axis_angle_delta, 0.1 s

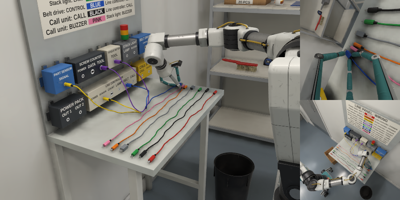R 692 -499 14, -1 -69 -72, 1 72 -69, 22, tips 0 -24 200, 13 6 199, -13 6 199. Base. Camera -56 759 584, 54 -73 -41, -81 -58 -4

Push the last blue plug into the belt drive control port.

position: 0.0 0.0 -0.3; rotation: 0.44 0.47 0.77 0.1; gripper: 2.6; index: 0.2 0.5 0.3; middle: 0.0 0.5 0.1
base: 0.0 0.0 0.0
